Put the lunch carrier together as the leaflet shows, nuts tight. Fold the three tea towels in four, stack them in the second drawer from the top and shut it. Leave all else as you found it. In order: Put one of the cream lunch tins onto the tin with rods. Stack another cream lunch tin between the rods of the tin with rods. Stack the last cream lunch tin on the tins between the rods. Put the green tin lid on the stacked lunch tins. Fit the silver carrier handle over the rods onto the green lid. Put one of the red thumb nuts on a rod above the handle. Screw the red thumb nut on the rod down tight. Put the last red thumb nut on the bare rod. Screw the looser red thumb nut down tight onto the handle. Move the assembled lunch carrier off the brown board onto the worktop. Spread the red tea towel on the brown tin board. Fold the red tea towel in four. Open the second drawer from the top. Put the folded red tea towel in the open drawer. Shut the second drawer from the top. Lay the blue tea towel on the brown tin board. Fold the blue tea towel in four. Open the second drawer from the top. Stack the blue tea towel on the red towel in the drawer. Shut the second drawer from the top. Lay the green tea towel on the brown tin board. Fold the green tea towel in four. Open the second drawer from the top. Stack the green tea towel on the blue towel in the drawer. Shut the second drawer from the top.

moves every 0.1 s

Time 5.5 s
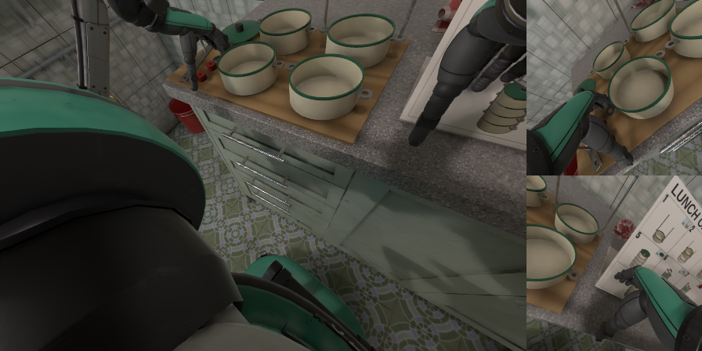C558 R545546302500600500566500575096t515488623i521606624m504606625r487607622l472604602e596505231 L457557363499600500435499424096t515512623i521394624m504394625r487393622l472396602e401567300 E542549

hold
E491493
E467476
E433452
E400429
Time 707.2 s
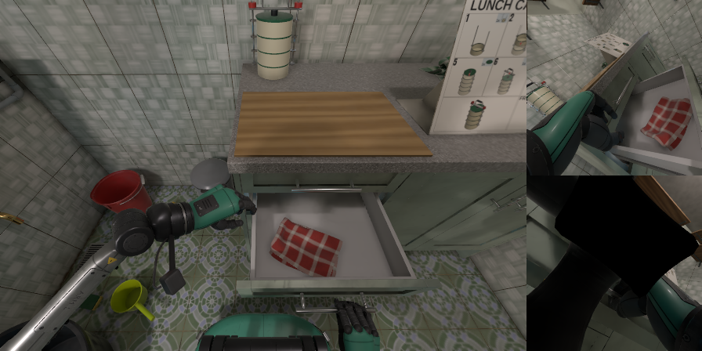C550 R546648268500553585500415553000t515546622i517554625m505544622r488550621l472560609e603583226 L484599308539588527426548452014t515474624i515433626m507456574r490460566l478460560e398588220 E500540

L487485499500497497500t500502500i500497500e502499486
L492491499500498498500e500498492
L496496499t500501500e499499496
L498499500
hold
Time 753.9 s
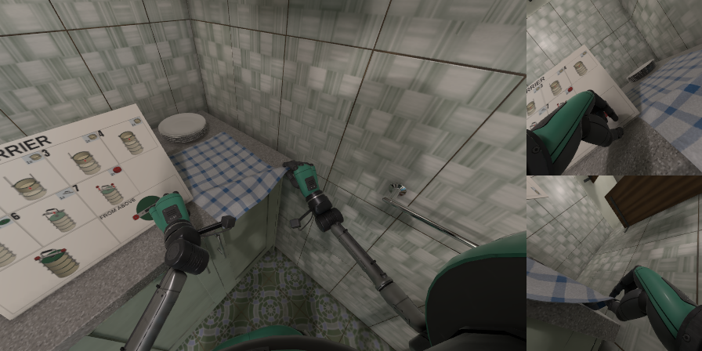C544 R518609376455531583486405528000t516540623i516554624m507545563r490543556l478542551e574601255 L437612335464577552543563436005t515467625i515439626m506456575r490460566l479461560e432604215 E485542

R499500500500499500500 L517498505504496503500e497499518
R498501500500498500500 L518499510504495503500e502500524
R498501500500498500500 L518499514504495503500e503499528
R498501500500498500500 L517499517503496503500e504498529
R498500500500498500500 L515499518503496503500e510498527
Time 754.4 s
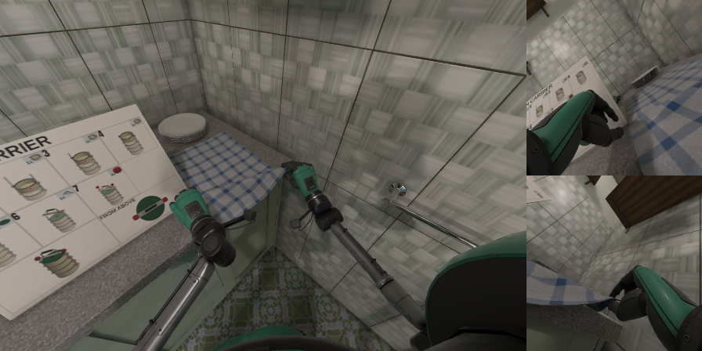C544 R517609376452531582485405527000t516540623i516554624m507545563r490543556l478542551e575600256 L446611341455571555544571445004t515467625i515440626m506456575r490460566l479461560e432604228 E485542

R498501500500498500500 L513500518503496502500
R498500500 L507499518503497502500
R498500500500498500500 L500499518502498501500
L493500515
R498500500 L489501512500500500500
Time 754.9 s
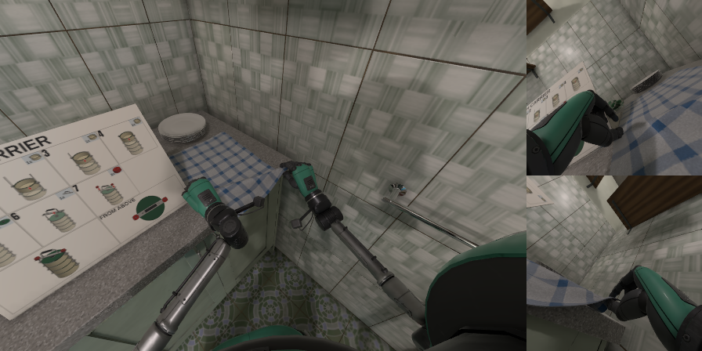C544 R516609376450531581484405527000t516540623i516554624m507545563r490543556l478542551e576600257 L447611350450567555545574450004t515467625i515440626m506456575r490460566l479461560e438602238 E485542

L491501508
L494500504
L497499502
hold
hold
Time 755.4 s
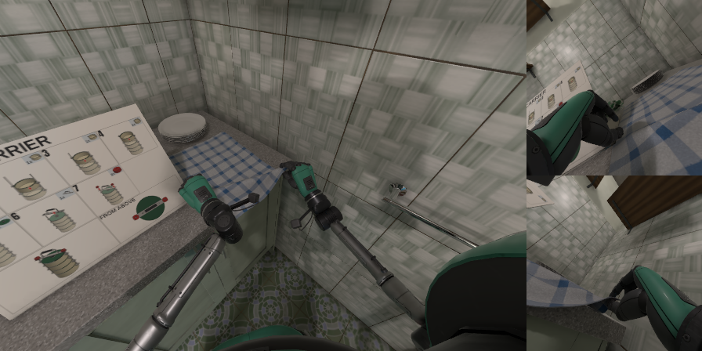C544 R515609376450531581484405527000t516540623i516554624m507545563r490543556l478542551e576600257 L445611353450567555545574450004t515467625i515440626m506456575r490460566l479461560e437602239 E485542

hold
L500500499
L499500498
L498500497
L497499497
L496499496
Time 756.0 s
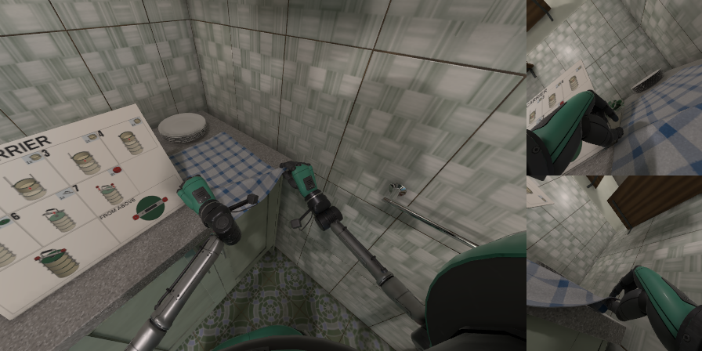C544 R515609376450531581484405527000t516540623i516554624m507545563r490543556l478542551e576600257 L444611351450567555545574450004t515467625i515440626m506456575r490460566l479461560e436602238 E485542

L495500495
L495501495
L495500495
L496499495
L496500495t499500499
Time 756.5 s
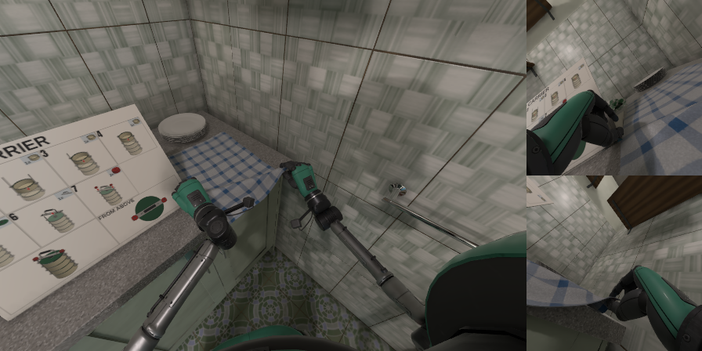C544 R515609376450531581484405527000t516540623i516554624m507545563r490543556l478542551e576600257 L441611349450567555545574450004t516467625i515440626m506456575r490460566l479461560e434603235 E485542

L496500496
L496500496t499500499
L497500497
L498500498
Lt499500500
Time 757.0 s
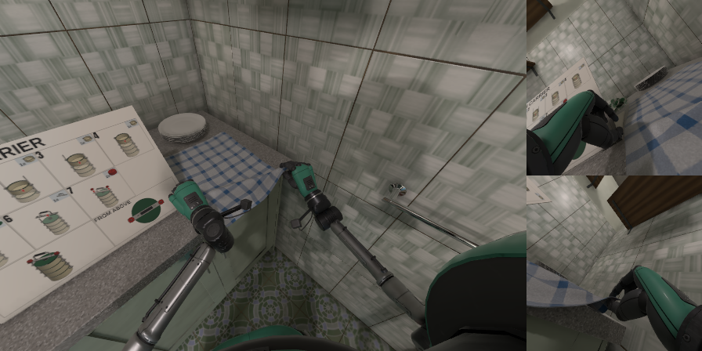C544 R515609376450531581484405527000t516540623i516554624m507545563r490543556l478542551e576600257 L440611347450567555545574450004t516467624i515440626m506456575r490460566l479461560e433603233 E485542

hold
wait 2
L501499500
L503499500
L507498499
L510497498
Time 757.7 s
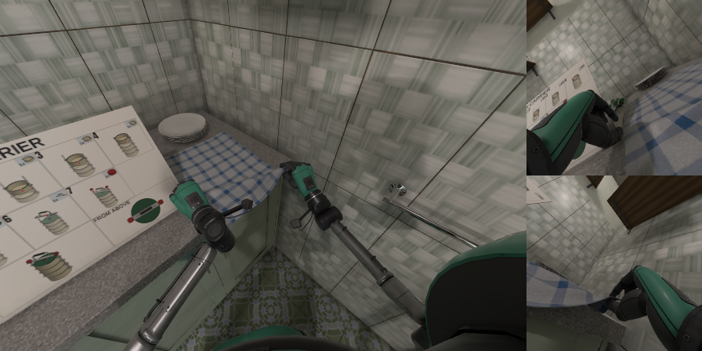C544 R515609376450531581484405527000t516540623i516554624m507545563r490543556l478542551e576600257 L441611347450567555545574450004t515467624i515440626m506456575r490460566l479461560e434603234 E485542

L513497497e505500503
L515496495t500501501i500499500e504500502
L517495490502502501500
L519494484503504502500t500502500i500498500
L521494480503505503500
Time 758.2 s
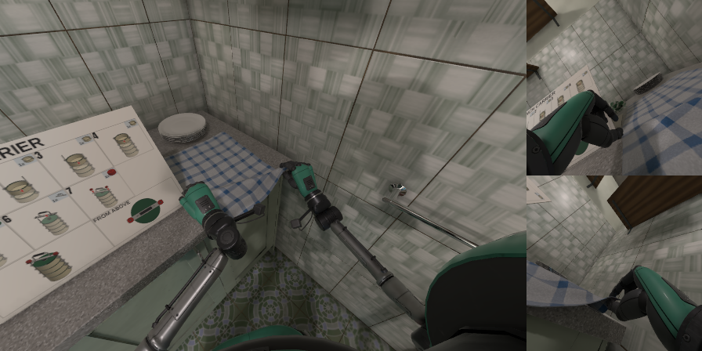C544 R515610376450531581484405527000t516540623i516554624m507545563r490543556l478542551e576600257 L449609344451566557543575450005t515468625i516439626m506456575r490460566l479461560e435603232 E485542

L522493478503506503500i499498500
L523493478504506503500t500502500i499498500
L523495479504506503500t500502500i499497500
L523497479505506504500t501505500i500495500
L524498478507505504500t501502500i500497500
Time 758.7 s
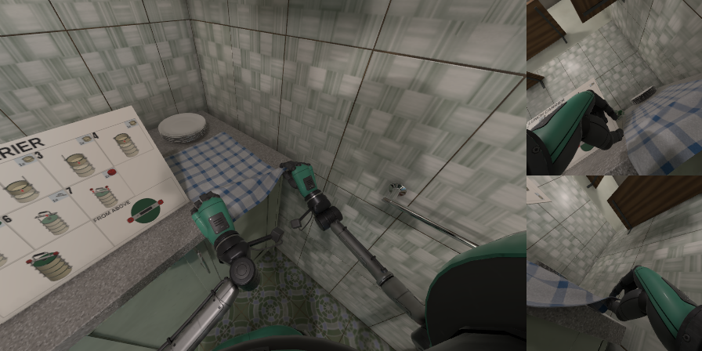C544 R515609376450531581484405527000t516540623i516554624m507545563r490543556l478542551e576600257 L461605333454559567533581451009t515470624i515436626m506456575r490460566l479461560e434604224 E485542

L525501478508504504500t500506500i500494500e497500493
L524502479509505505500t500502500i500498500
L521502482508504505500t500507500i500493500
L517502485506503504500t500502500i500498500
L512501490504503502500t500505500i500495500
